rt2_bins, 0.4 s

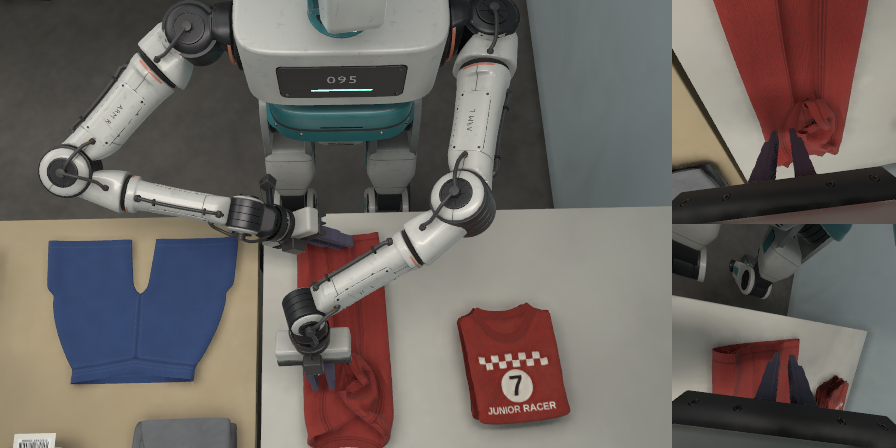R 319 -1 46, -1 66 -75, -3 75 66, 16. L 597 -43 46, 39 9 -92, -3 100 8, 20. Base. Camera 649 -10 1246, -29 0 -96, 1 100 -1

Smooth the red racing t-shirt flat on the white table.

0 127 108 145 110 105 155 206 125 134 145 123 134 126 221 128 128 128
